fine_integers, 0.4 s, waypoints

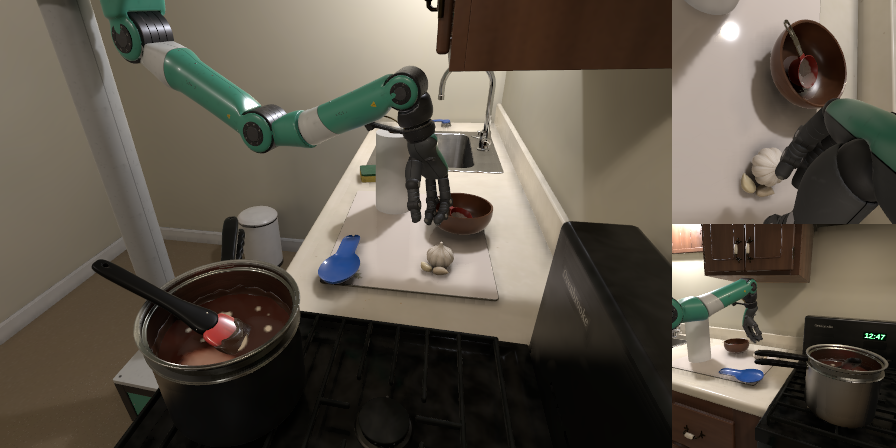R 826 -196 1052, 2 -53 -85, 53 72 -44, 40, tips 21 27 154, 30 87 155, 6 87 155. Camera 832 -959 1445, -23 85 -48, 97 24 -5
82590,-19618,105153,7920,27550,-7856,3984,2128,2695,15350,2966,8688,15466,585,8749,15455

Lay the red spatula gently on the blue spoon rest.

78364,-28622,107676,5993,26964,-10929,2887,2147,3540,15188,2964,8114,15411,588,8441,15400
